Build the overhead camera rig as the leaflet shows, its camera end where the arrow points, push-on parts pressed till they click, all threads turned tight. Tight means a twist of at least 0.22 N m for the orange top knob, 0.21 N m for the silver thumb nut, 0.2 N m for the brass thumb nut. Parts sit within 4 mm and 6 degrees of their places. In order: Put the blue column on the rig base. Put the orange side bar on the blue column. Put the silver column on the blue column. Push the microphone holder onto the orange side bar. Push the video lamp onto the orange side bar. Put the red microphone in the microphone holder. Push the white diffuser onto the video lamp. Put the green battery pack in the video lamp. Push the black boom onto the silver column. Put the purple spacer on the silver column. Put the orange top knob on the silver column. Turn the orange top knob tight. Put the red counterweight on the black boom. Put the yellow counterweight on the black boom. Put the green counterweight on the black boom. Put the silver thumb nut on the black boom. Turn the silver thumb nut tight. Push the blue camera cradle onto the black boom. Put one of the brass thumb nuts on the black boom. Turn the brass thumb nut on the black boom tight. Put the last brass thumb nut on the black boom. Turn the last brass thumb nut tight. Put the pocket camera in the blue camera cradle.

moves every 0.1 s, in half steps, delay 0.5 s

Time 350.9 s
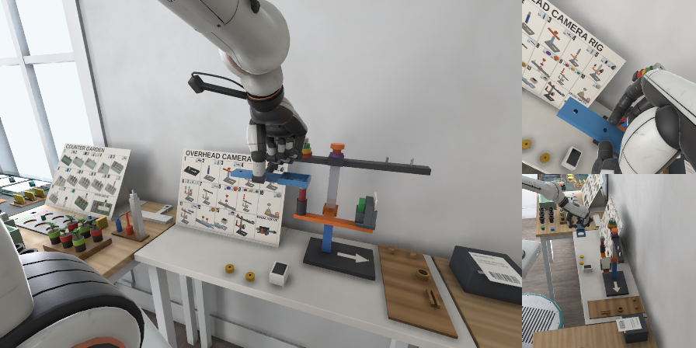C519 R505543379499600501534500594014t524541655i525591656m509564589r485561580l469559573e443458261

R606480506
R606482516
R603484524500502497500
R603484531
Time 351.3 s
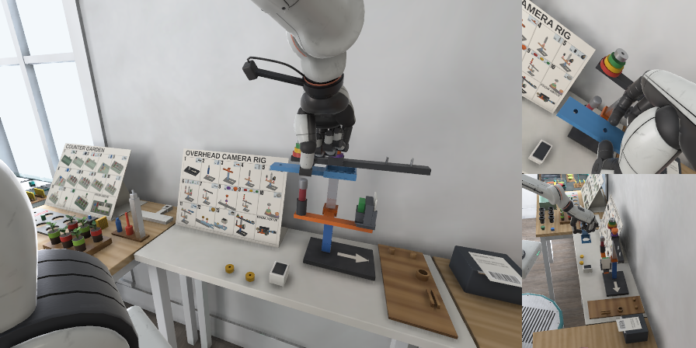C519 R525538376499600501534500594014t524541655i525591656m509564589r485561580l469559573e447455273

R601484535
R602484537
R600486536
R597486536
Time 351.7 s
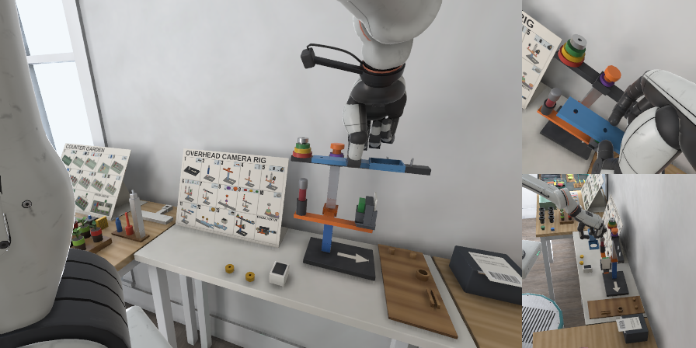C519 R551533377499600501534500594014t524541655i525591656m509564589r485561580l469559573e461455285

R583492531
R561498523
R535508513
R515512506502502496500
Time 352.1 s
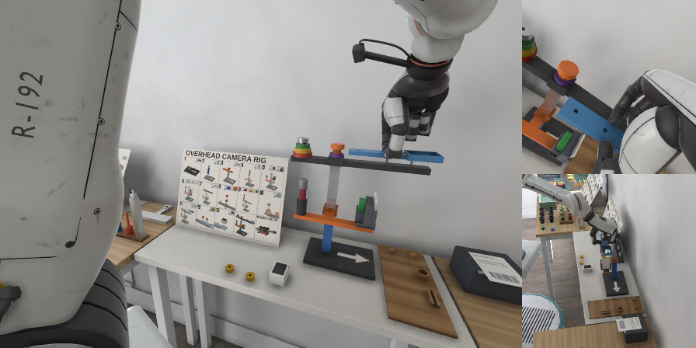C519 R574530384499600500535500594014t524541655i525591656m509564589r485561580l469559573e480459296

R501508502
hold
R497498500
hold
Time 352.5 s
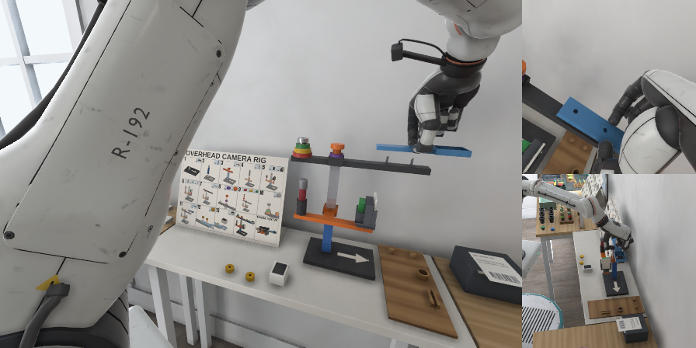C519 R592529390499600500535500594014t524541655i525591656m509564589r485561580l469559573e497467305

hold
hold
R496498498
hold
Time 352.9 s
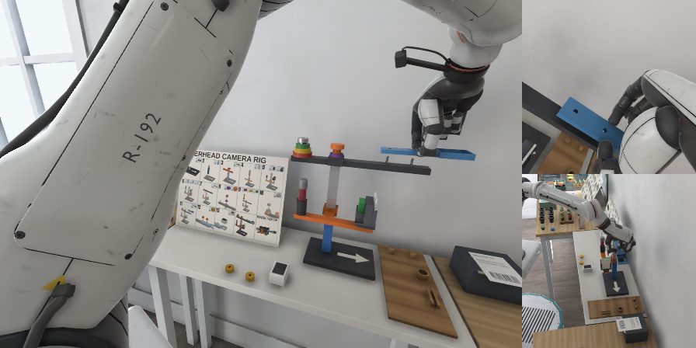C519 R595531391500600501536499593014t524541655i525591656m509564589r485561580l469559573e498468306

R496496498
hold
hold
hold
R499500498501500502500
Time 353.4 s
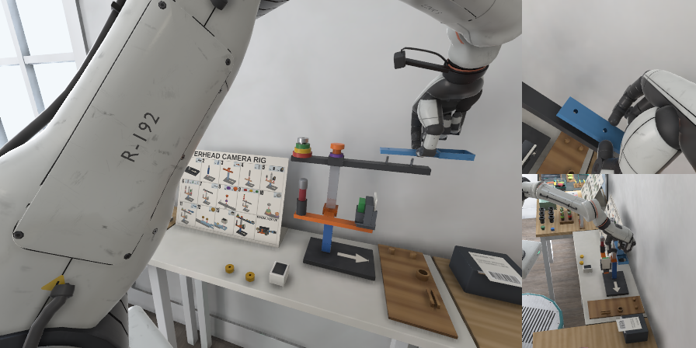C519 R594531391501600501536499593014t524541655i525591656m509564589r485561580l469559573e498468306

R500504500
R501506502501498502500
R498508501
R499508498
R499506498
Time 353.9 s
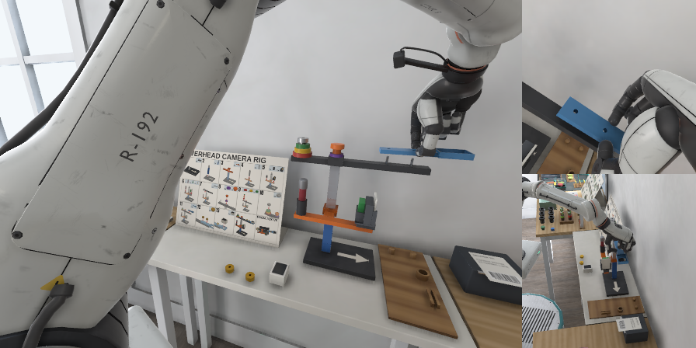C519 R594531391501600501536499593014t524541655i525591656m509564589r485561580l469559573e497468305

R499504498
R499504498
R499506498
R497508500500498500500
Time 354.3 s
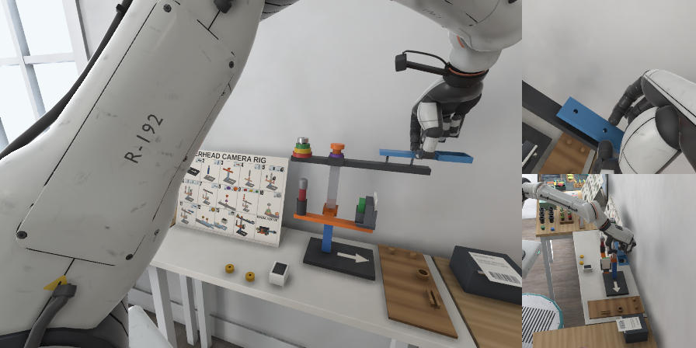C519 R594533392499600501535499594014t524541655i525591656m509564589r485561580l469559573e498468306

R497510500500496500500
R499508498
R499508498
R499508498
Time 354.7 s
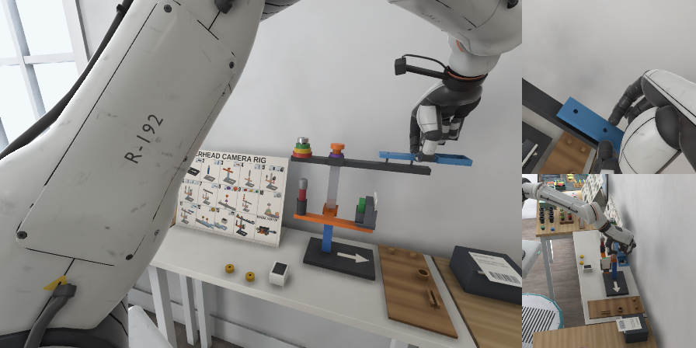C519 R595534392499600501535499594014t524541655i525591656m509564589r485561580l469559573e498468306

R499508498
R499506498
R499504498
R499504498
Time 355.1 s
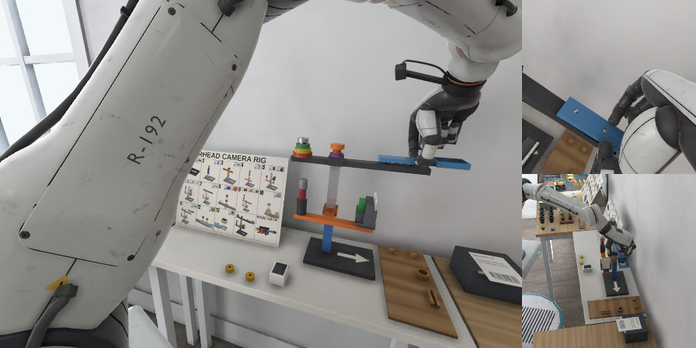C519 R594537392499600501533499594014t525541655i525591656m509564589r485561580l469559573e499469306

R497506500
R497506500
R499498498
hold
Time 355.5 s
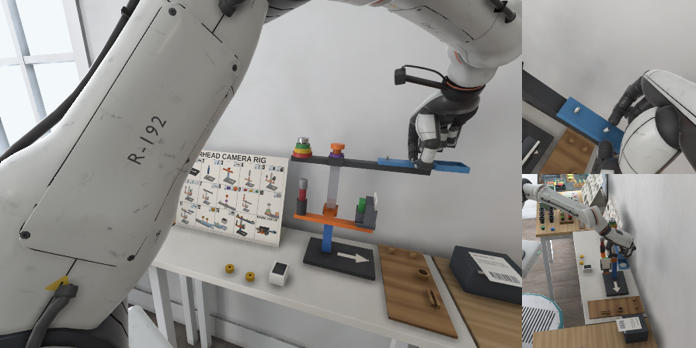C519 R595539392499600501533499594014t524541655i525591656m509564589r485561580l469559573e499469306

hold
hold
hold
hold
R497500500t501510496i502490496
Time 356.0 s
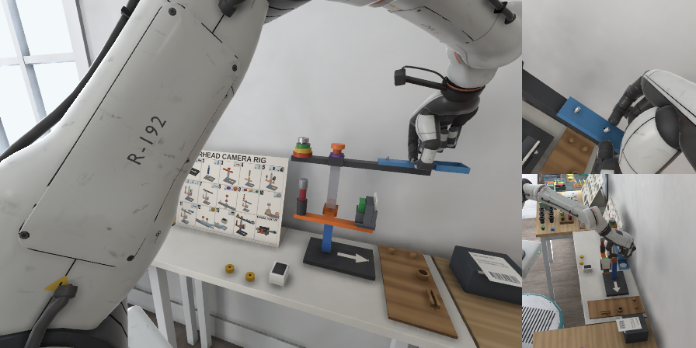C519 R595539392499600501533499594014t524541655i525591656m509564589r485561580l469559573e499469306

Rt500502499i500498499
R496498498t500499500i500501500
R496496498t500499500i500502500
R499492498t500498500i500502500
R499486498t500497500i500502500
R499476498t499495501i499503500
R499466498t499497500i499503500m500499505r500499502l501498503
R499460498t500499500m500499508r501495505l501497504
R499458498i500501500m500501510r500497508l501497508
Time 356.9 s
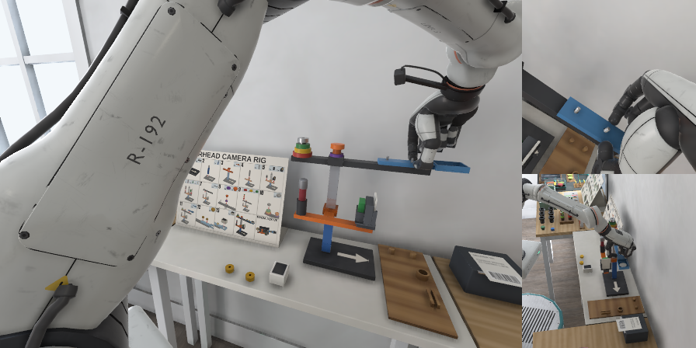C519 R594539392499600501533499594017t524540655i524592656m509564589r485561580l469559573e499469306

R499472498i500501500m500500509r501499505l500500505
Rm499499508r500500503l501500504
R497500500r500500503l501500502
Rm500499503l500500502
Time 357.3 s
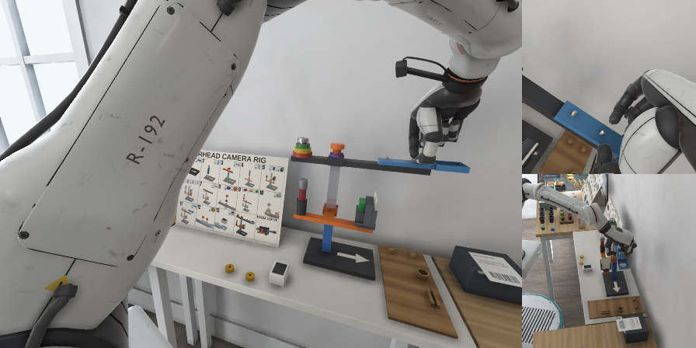C519 R594534392499600501533499594023t524536655i524596656m509563590r485561580l469559573e499469306

Rr500500503l500500502
Rt500497505i500504506m500500507r500500503l500499502
Rt500483517i501521519m498505530r500500503
Rt501464521i506540521m498535559l501499501
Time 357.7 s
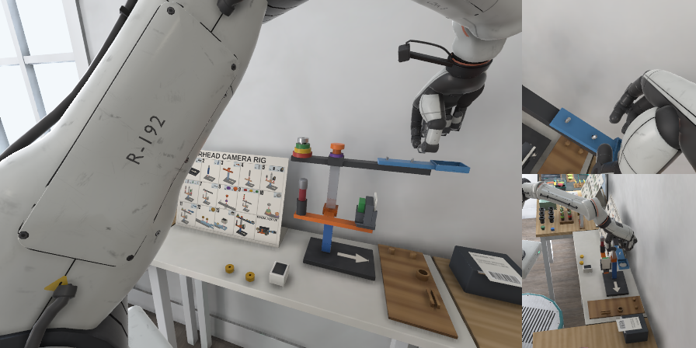C519 R595529392499600502533499594023t524536655i524597656m509563601r486558588l469556580e499469306

Rt499458515i508542512m500567562l501500501
Rt499468504i505523502m502579539r500500501
Rt497485499i505507500m502547513
Rt498493498i503504499m501526501
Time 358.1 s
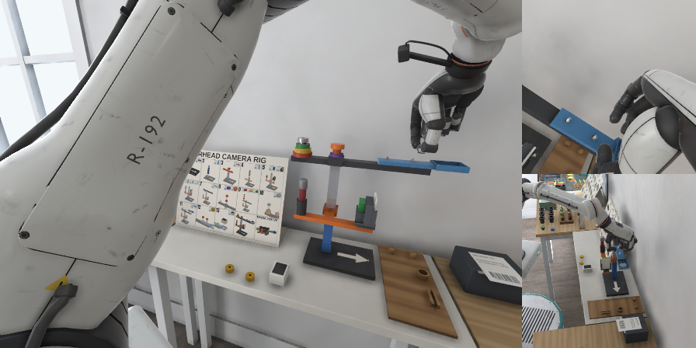C519 R594529392499600501533499594023t524535656i524598658m509561606r486557591l469556583e499469306

hold
hold
hold
hold
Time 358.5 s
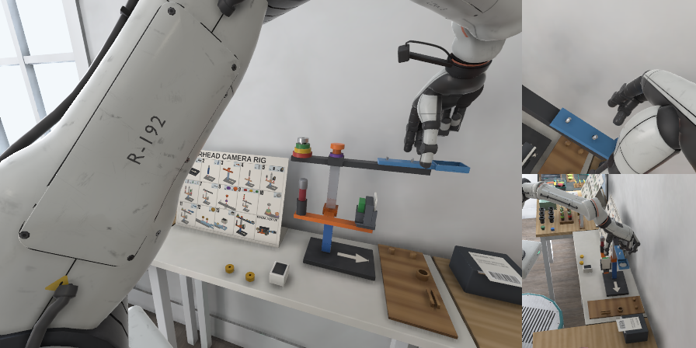C519 R594529392499600501533499594121t523491677i530644678m508624677r486557593l470555584e499469306

hold
hold
hold
hold
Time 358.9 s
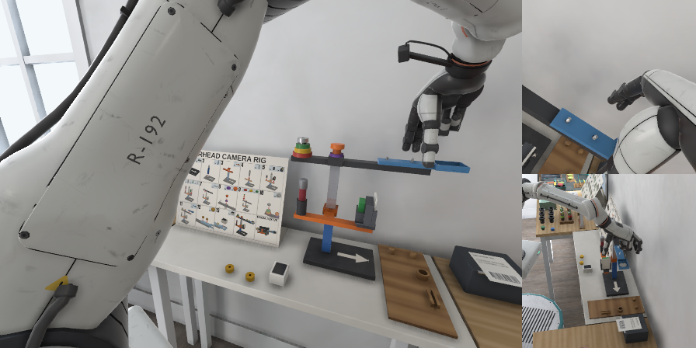C519 R594529392499600501533499594136t521484675i533648677m509649678r486557594l470555584e499469306

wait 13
R481494492500496500500t500508501i500494501m500497500
R462488484500490500500t500513501i500489501m500492500
R441482477500484500500t500516501i500486501m500488500
R429480472500480500500t500513500i500488500m500488500
R413478467498476501500t500513500i500489500m500488500
R400474464500472503500t500514500i500489500m500488500
R394476466500470503500t500516500i500489500m500488500
R393480470497468502500t500513500i500489500m500488500
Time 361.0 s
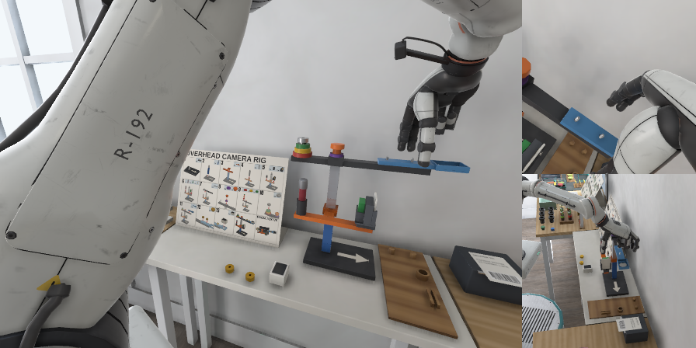C519 R589527390500600502529499596126t522495676i533639678m509644678r486557594l470555584e496467304

R390486480497468502500t500510500i500489500m500488500
R386490485498466504500t500509500i500489500m500488500
R385494489498464504500t500508500i500488500m500488500
R388498494498464504500t500508500i500488500m500488500
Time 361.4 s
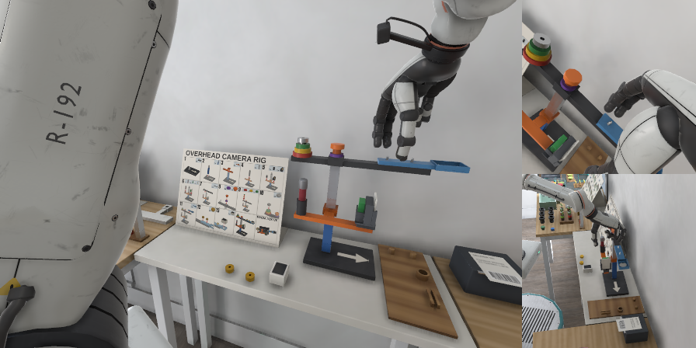C519 R570523383500600502510498599093t522512677i533624678m509628678r486557594l470555584e484460298

R388498496498464504500t500508500i500488500m500488500
R385500496498462504500t500507500i500494500m500490500
R385502496498462504500t500502500i500496500m500495500
R389506498498464504500t500502500m500497500
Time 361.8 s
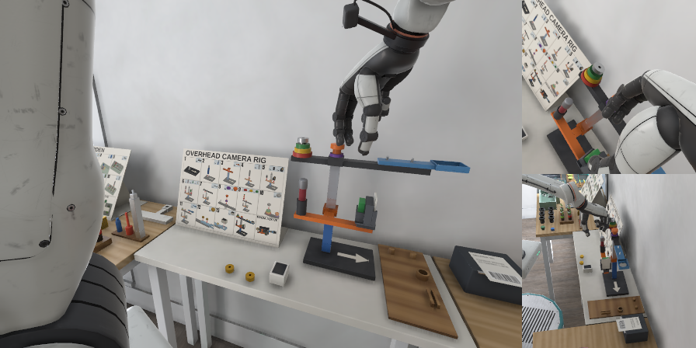C519 R549520380501600502489498599068t522524677i533612678m509614678r486557594l470555584e471456291

R394524502500466503500t500503499i500496499m500498499r500500499
R408548503500470503500t500501500i500499500m500499500r499500500
R427576507498476504500t500503499i500498499m500498499r500500499
R447592511498482504500t500508499i500497499m500496499r500501496l500501497
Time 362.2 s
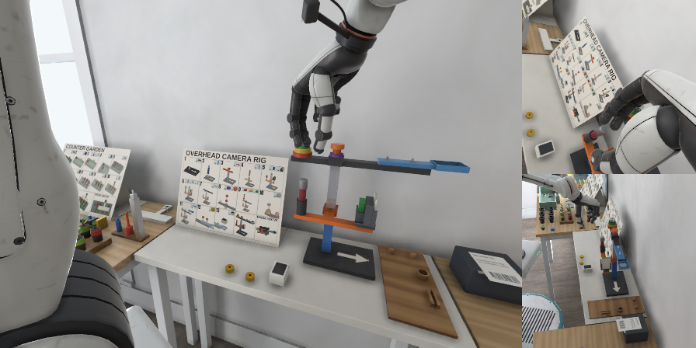C519 R522520379500600501459499591042t522535677i533598678m509598678r486557594l470555584e461455285

R460602514500484503500t500500501i500501500m500500501r500500501l500500501
R464606513502486503500m500502501r500500501l500500501
R466608512502488503500
R467608513501488502500t500498500m500501500
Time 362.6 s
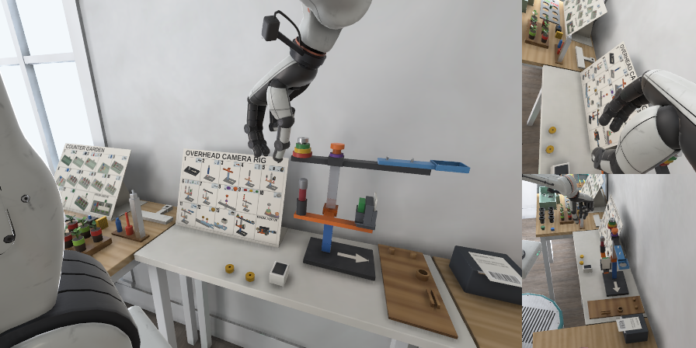C519 R503526379501600501441500580037t522537676i533595678m509596677r486557593l470555584e455454280

R466608514503488500500
R467604513503488500500
R466606512503488500500
R467606513503488500500
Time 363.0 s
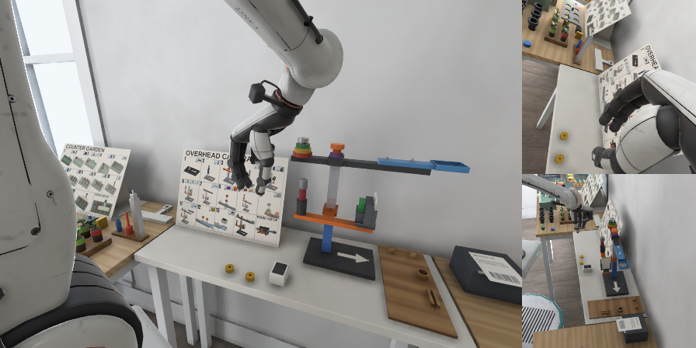C519 R492550382499600500430500572037t522538677i533595678m509596678r486557593l470555585e458454283

R467608513502488499500
R469602512502490499500
R473586508503490500500
R482566506
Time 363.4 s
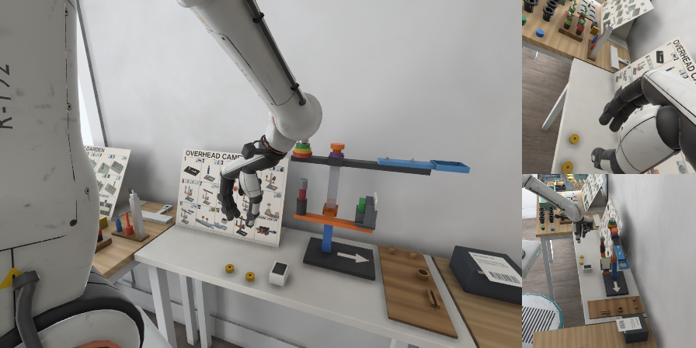C519 R485573385499600499424500565038t521536677i533596678m509597678r486557594l470555585e464455293

R488546504503496500500
R496530501
R499516498
hold
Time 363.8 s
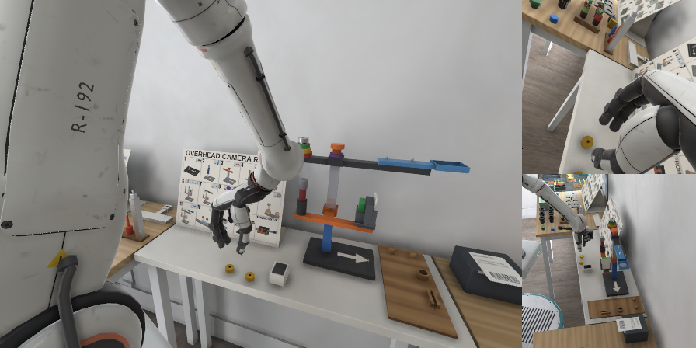C519 R477596388499600498419500558038t521536677i533596678m509597678r486557594l470555585e471459307

hold
hold
hold
hold
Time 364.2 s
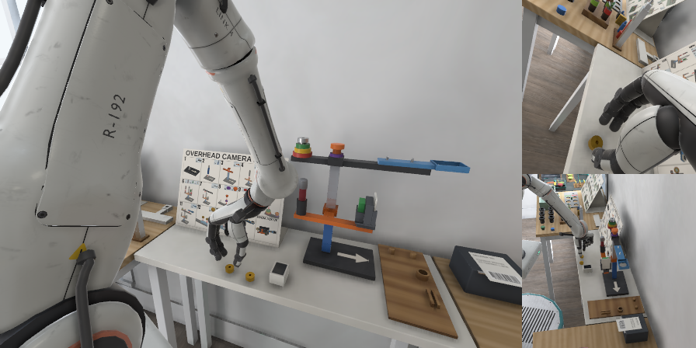C519 R475605389499600499417500556038t521536677i533596678m509597678r486557594l470555585e475463315

R502498499
hold
R502500499
R502500499
hold
R500500497
R500512497502500499500
R502526499
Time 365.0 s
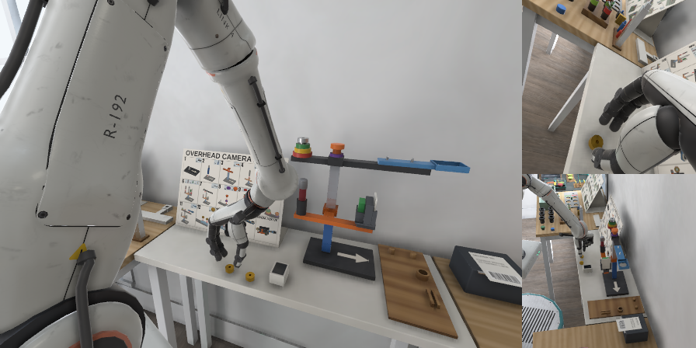C519 R476605389499600500417499556038t521536677i533596678m509597678r486557594l470555585e475463315

R500528500
R499522498
R500516497503500500500
R500510497
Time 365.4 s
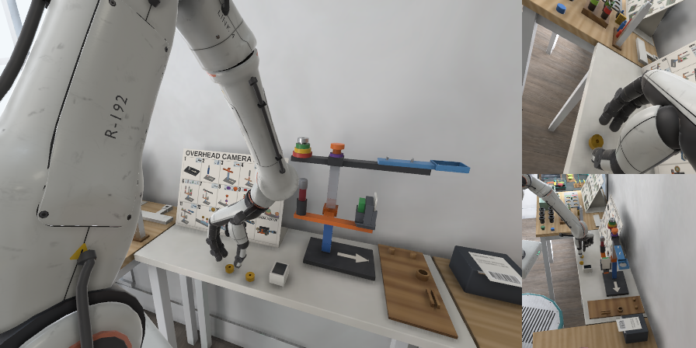C519 R476605389499600500417499556038t521536677i533596678m509597678r486557594l470555585e475463315

R500504497
hold
hold
hold
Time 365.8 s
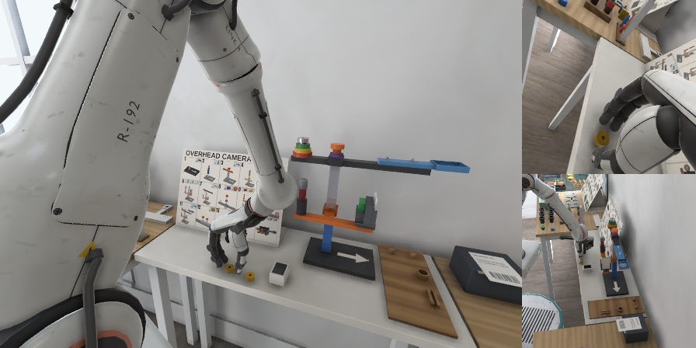C519 R476611389500600500417500556038t521536677i533596678m509597678r486557594l470555585e477465319

Rt500506500i500496500m500495500
hold
Ri500496500m500495500
Rt500505500i500496500m500495500
Ri500496500m500495500
Rt500504500i500496500m500495500
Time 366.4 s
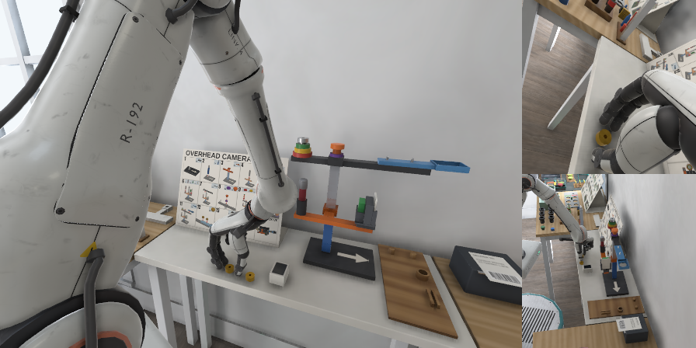C519 R476613389499600501417499556038t521536677i533596678m509597678r486557594l470555585e478466320

Rt500505500i500495500m500495500
Rt500505500m500495500
Rt500500499i500495500m500500499
Rt500504499i500499500m500497499
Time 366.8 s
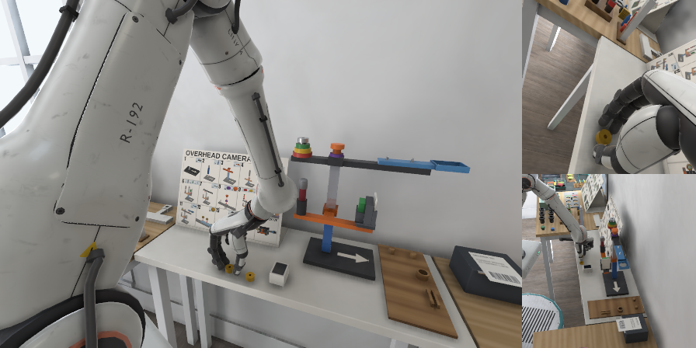C519 R476613389499600501417499556027t522543677i533591678m509590678r486557594l470555585e478466320

Rt500510497i500497499m500495498r500500498l501500498
Rt501516496i499496498m500493497r500500496l501501496
R499494498t501512496m500494497r500500496
R499484498t501511497r500500496l501501496
